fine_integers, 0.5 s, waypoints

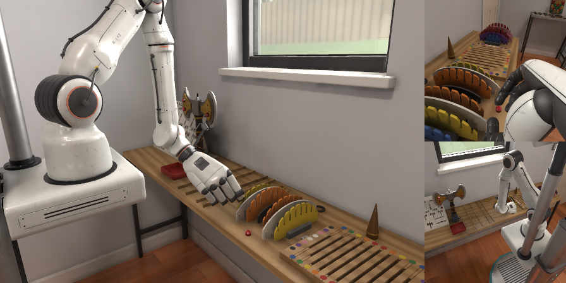R 483 -66 92, 49 -11 -87, -6 -99 9, 13, tips 24 42 155, 25 92 156, 9 62 105, -14 57 94, -30 56 84. Base. Camera -50 -785 555, 51 81 -29, 84 -55 -4
48311,-6569,9163,29404,-567,7759,1339,2404,4199,15466,2458,9163,15647,895,6171,10535,-1444,5661,9411,-3027,5576,8423,0,0,0

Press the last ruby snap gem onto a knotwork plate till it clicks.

46394,-14061,4330,30986,-1272,4169,1370,2409,4124,15468,2454,9134,15634,876,6212,10508,-1460,5681,9431,-2982,5570,8418,-12,1,2
